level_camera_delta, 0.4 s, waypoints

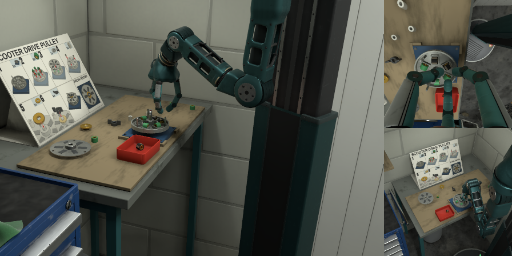R -66 488 1389, -1 100 -1, 68 0 -74, 20, tips 0 -18 152, 16 9 152, -16 9 152. Base. Camera 594, 2 37 93, 100 -6 0

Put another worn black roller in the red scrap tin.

R501537501500498500501t500499500i500500500m500500500 B500500500
